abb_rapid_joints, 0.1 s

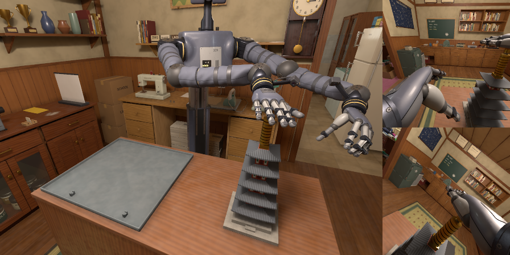R joints 74 5 -71 59 5 -77 76, 775 -65 349, 44 -17 -88, 82 -33 47, 29, tips 56 104 75, 26 141 100, 4 154 101, -18 145 97, -40 123 85. L joints 71 12 -30 17 97 -55 -34, 783 145 296, 3 -70 -71, -93 24 -28, 96, tips 15 12 123, 21 -106 124, 4 -106 125, -13 -107 122, -28 -104 102. Torso joints 806. Base. Camera 1151 -387 580, -88 23 -42, 26 97 -1
T_ROB_R: MoveAbsJ [74.3,5.4,-71.3,59.5,5.3,-76.5,76.5], vmax, fine, tool0;
T_ROB_R: g_MoveTo 28.6;
T_ROB_R: Set_thumb [55.7,103.6,74.8];
T_ROB_R: Set_index [26.3,140.9,100.3];
T_ROB_R: Set_middle [4.3,153.6,101.5];
T_ROB_R: Set_ring [-17.8,144.6,97.5];
T_ROB_R: Set_little [-40.1,122.8,85.3];
T_ROB_L: MoveAbsJ [70.8,12.4,-30.3,16.7,96.9,-55.2,-33.9], vmax, fine, tool0;
T_ROB_L: g_MoveTo 96.0;
T_ROB_L: Set_thumb [15.1,12.0,123.1];
T_ROB_L: Set_index [21.1,-105.7,124.2];
T_ROB_L: Set_middle [4.0,-106.2,125.3];
T_ROB_L: Set_ring [-12.5,-106.9,121.5];
T_ROB_L: Set_little [-28.1,-104.4,102.2];
Set_torso [806.2];
Set_base [0.0,0.0,0.0];

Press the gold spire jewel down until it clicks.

T_ROB_R: MoveAbsJ [73.2,4.5,-71.9,56.6,4.5,-74.3,77.4], vmax, fine, tool0;
T_ROB_R: g_MoveTo 28.9;
T_ROB_R: Set_thumb [55.8,104.1,75.1];
T_ROB_R: Set_index [26.7,143.7,96.2];
T_ROB_R: Set_middle [4.2,153.1,102.3];
T_ROB_R: Set_ring [-17.9,144.7,97.6];
T_ROB_R: Set_little [-39.9,122.5,85.7];
Set_torso [805.2];
